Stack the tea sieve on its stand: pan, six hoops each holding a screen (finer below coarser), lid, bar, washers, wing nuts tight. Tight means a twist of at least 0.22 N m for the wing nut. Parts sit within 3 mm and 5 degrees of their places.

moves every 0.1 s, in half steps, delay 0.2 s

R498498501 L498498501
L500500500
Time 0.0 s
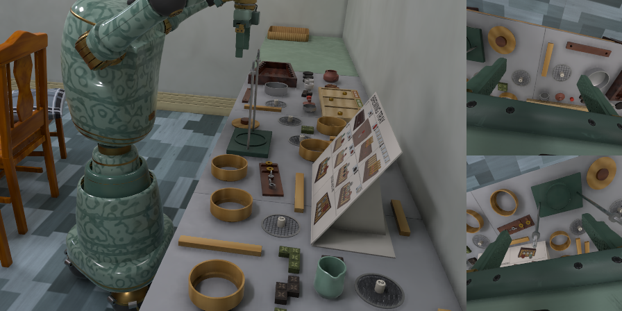C526 R509568577501600500518499598110e459525526 L512576678500600500518500598110e474543735

L504502501499500498500
L513508500496498495500e497502503
L523514501495498491500e494502506
L535520503494498487500e494508508
L546524506492498482500e491510511
R500500500 L559528508490500476500e486508515
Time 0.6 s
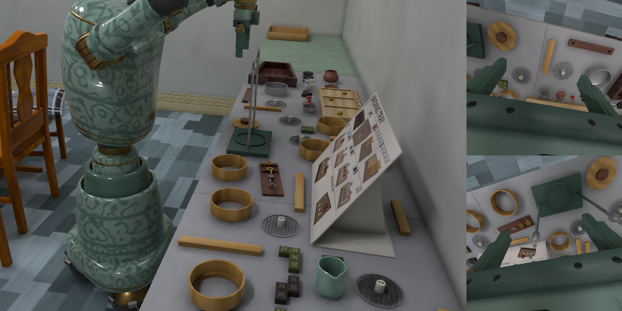C526 R509568577501600500518499598110e459525526 L514578678503600498517501598110e474543736

L573528512490504470500e486510515
L586528518492508463500e483512518
L594524524496512455500e485518518
L600518529502518447500e483518518
L599512533507526443500e478520522
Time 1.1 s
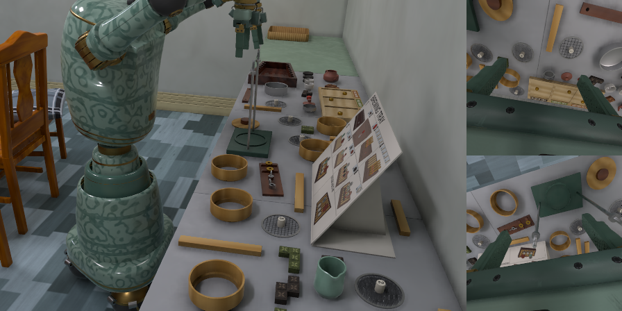C526 R509568577501600500518499598110e460525526 L531585681525596491520504598110e471546739

L596502536514532439500e479520519
L587494535520536439500e477518520
L574490528526540439500e477520520
L560488523531542441500e480522517
L545490515535542445500e478522518
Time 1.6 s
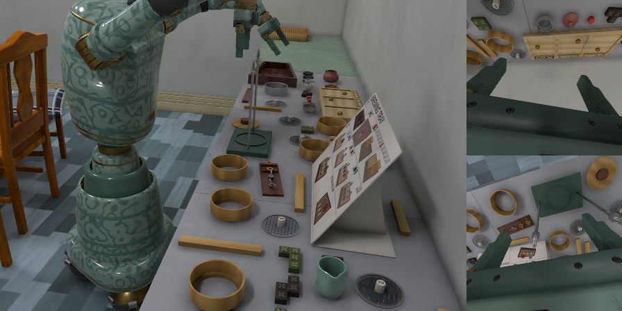C526 R509568577501600500518499598110e460525526 L556588689565575487540481589110e466550743

L530490507536542448500e480520515
L515492499534542455500e480520515
L504498494532538462500e483516512
L499502492527532468500
L495504491524526476500
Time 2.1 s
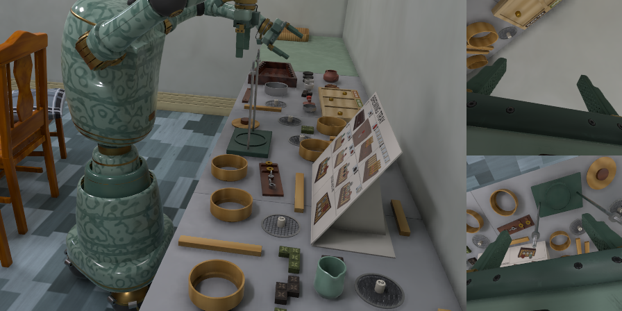C526 R509568577501600500518499598110e460525526 L567586692586545475550436558110e461555747

L494504494515518482500
L494500496509510489500e496500499
hold
L497498499502502499500
hold
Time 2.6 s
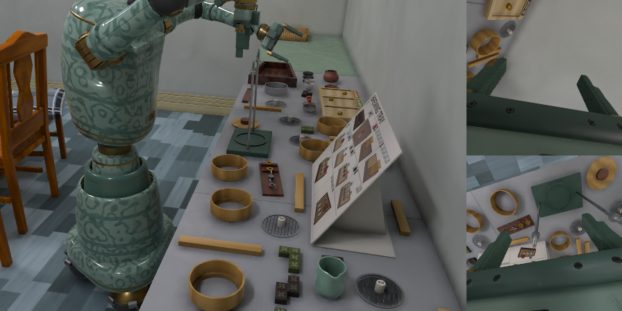C526 R509568577501600500518499598110e460525526 L567587691587533464545417534110e459558749

hold
L500498500
L502496499501500497500
L504490501504504492500
L511480501512510486500
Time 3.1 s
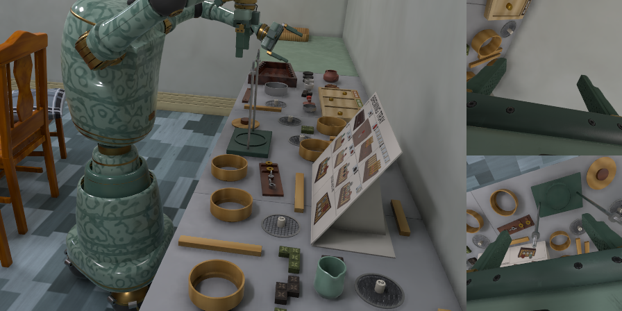C526 R509568577501600500518499598110e460525526 L567587690587533463545417533110e459557749

L518468503520514477500
L521460501529520467500
L522456503537526459500
L520454502546530454500
L515458501555534449500
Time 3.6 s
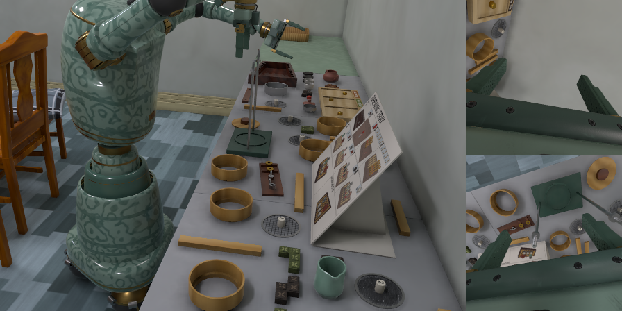C526 R509568577501600500518499598110e460525526 L571582691588524458533407516110e460556748

L509466501564538445500
L501482504571542446500
L494500508578544447500
L488520514583548452500
L483536526585550458500e518496490
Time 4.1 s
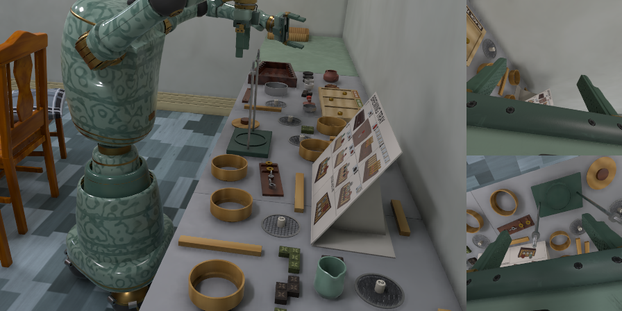C526 R509568577501600500518499598110e460525526 L574572691579513440485409461110e463555746

L479554540586550466500e518500490
L474566557584550475500e515498489
L469570573580548482500e520496489
L465570585575546492500e519494487
L460562591568542501500e517496488
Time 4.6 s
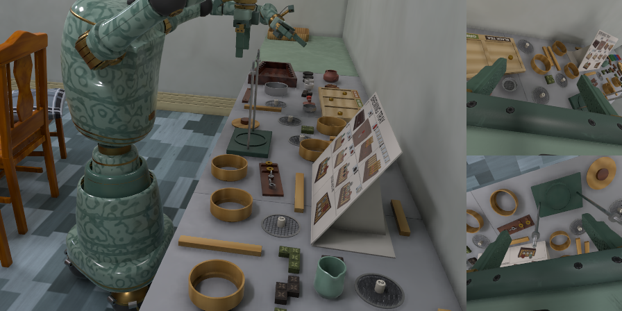C526 R509568577501600500518499598110e460525526 L570583700556542429435470431110e467555744

L457554594559538508500e515498489
L456542590551532513500e514498491
L455532582541526516500e514496491
L458522571533522517500e512496492
L464516558524516515500e512498492
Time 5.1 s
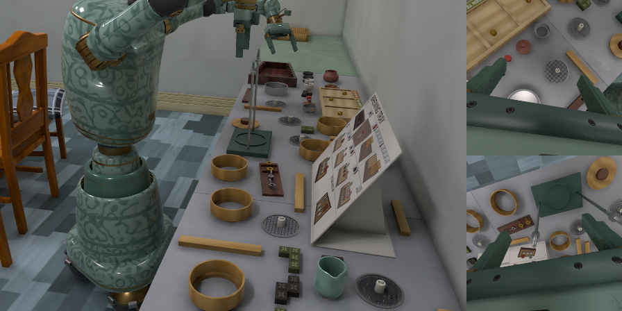C526 R509568577501600500518499598110e460525526 L560599723531579448412503453110e471554741

L472510545519512513500e509498495
L478504530513508508500e506498498
L487500517506504506500e503498497
hold
L498500501
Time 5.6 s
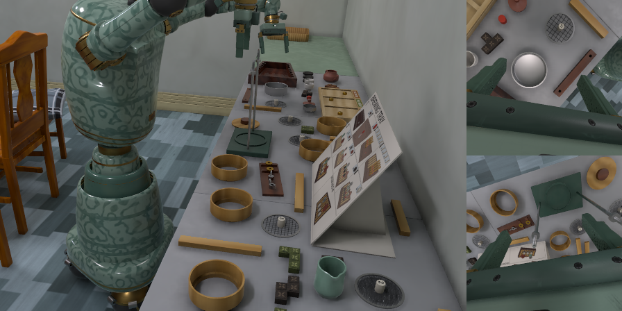C526 R509568577501600500518499598110e460525526 L551603738514592462406501466110e473554739

hold
hold
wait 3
L497498499
hold
hold
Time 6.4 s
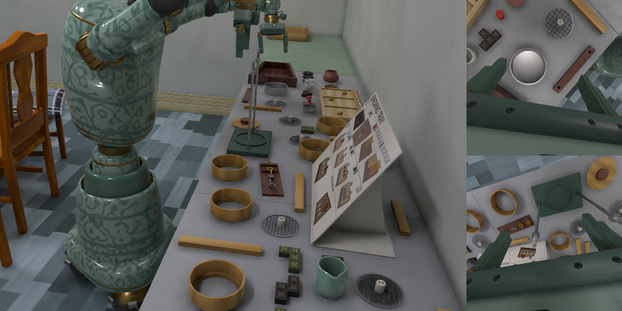C526 R509568577501600500518499598110e460525526 L550603739513592463406499467110e474554739

hold
R501504491501508502500 L495518497500500500460
R505508484501516504500 L490542495500500500460
R509514476502526506500 L487568494500500500460
R512516473502532508500 L488586495499500498460
R512518473502534508500 L486594496499500498460
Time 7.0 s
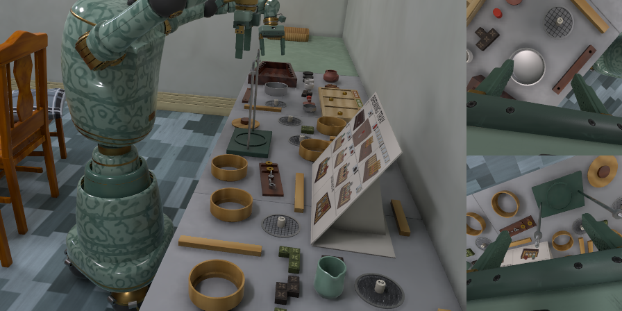C526 R510569576499600501524499597110e460526525 L549608738513592463406500467075e472556741

R511516475502536508500 L486592496500500500483
R510514478502536508500 L487572498
R512514477505536509500 L489550499
R510514480504536507500 L494524500
R511514482506536506500
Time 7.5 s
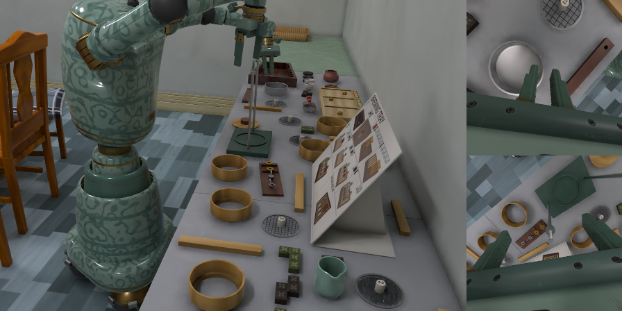C526 R513574569493600505553500585110e461530522 L546630737513592463406500467020e470564743

R512512484506536506500
R512514484506536506500
R512514484506536504500
R512512484508536504500
R512512484508536504500
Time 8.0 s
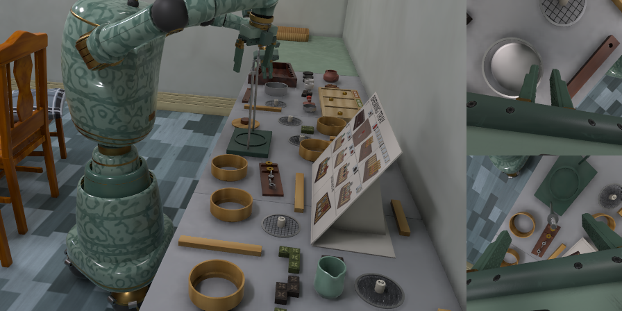C526 R516577564489598514578500563110e462535520 L545633737513592463406500467020e469565744

R513512483508536504500
R514514485509534503500
R513514483509536503500
R513514481509536501500
R515512481509536501500
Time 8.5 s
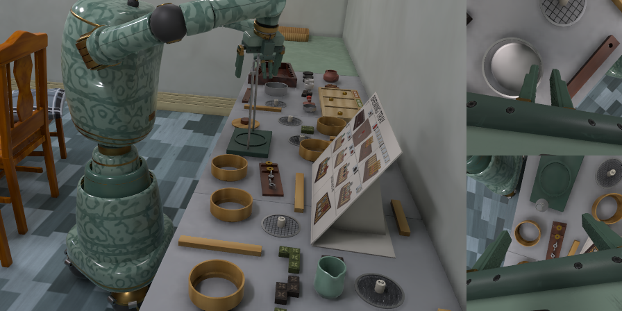C526 R520581560491597524594500534110e461540515 L545633737513592463406500467020e469565744

R515514481509536501500
R516516478508536499500
R517518475508534499500
R517516475508532499500
R516514478506528500500
